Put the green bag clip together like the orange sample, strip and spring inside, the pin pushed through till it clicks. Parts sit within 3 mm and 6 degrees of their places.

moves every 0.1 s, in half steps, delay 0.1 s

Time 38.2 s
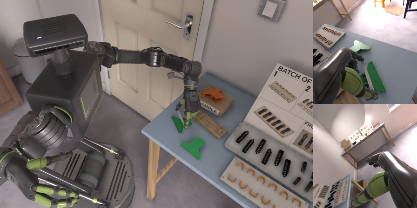C548 R454642320592527530533493406096t515488623i521606624m504606625r487607622l472604602e361696321 L537715428475597493469499595061t515505624i515402626m506457572r490460564l479460558e505697512

L471512485
L480520492498498498500
L494522499
L500520502
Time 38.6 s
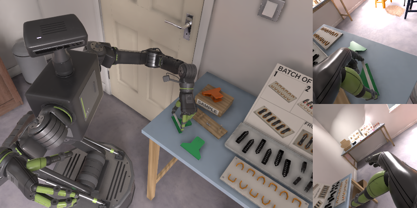C548 R454642320592527530533493406096t515488623i521606624m504606625r487607622l472604602e361696321 L533718426476597491468501595061t515505624i515402626m506457572r490460564l479460558e504700513

L502514502
L502508502
hold
hold
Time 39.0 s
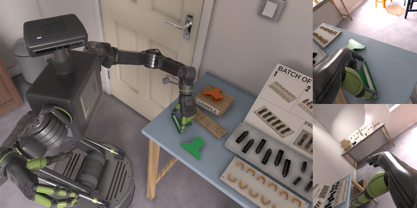C548 R454642320592527530533493406096t515488623i521606624m504606625r487607622l472604602e361696321 L533721426476597491468501595061t515505624i515402626m506457572r490460564l479460558e503701514

L500502500
L498504500502500502500
hold
hold
L502500502
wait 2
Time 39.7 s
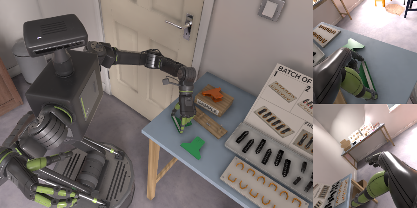C548 R454642320592527530533493406096t515488623i521606624m504606625r487607622l472604602e361696321 L533722426475597492468500595061t515505624i515402626m506457572r490460564l479460558e503701513

hold
L500500502500502500500
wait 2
Li500501500
Lt500499500
Lt500501500i500499500
Lt500504500i500497500
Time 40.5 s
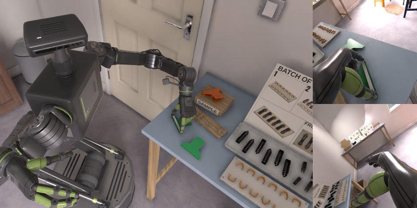C548 R454642320592527530533493406096t515488623i521606624m504606625r487607622l472604602e361696321 L532722426475597492468499595061t515505624i515402625m506457572r490460564l479460558e503701513

Lt500505499i500495499
Lt500505499m500500501r500500501l500500501
Li500497499m500500502
Lt500501500r500500502
Ll500501501
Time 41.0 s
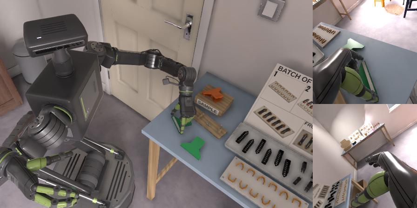C548 R454642320592527530533493406096t515488623i521606624m504606625r487607622l472604602e361696321 L532722426475597492468499595070t515512623i515397624m506457573r490460565l479460559e503701513

hold
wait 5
L501500506
L500500508
L498500511
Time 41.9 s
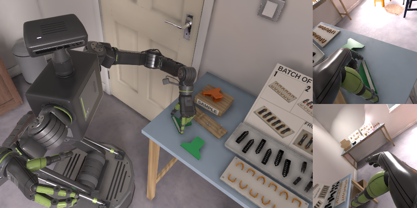C548 R454642320592527530533493406096t515488623i521606624m504606625r487607622l472604602e361696321 L532722427475597492468499595070t515511623i515396624m506457574r490460566l479461559e503701514

L498498509
L500498508
L499500506
hold
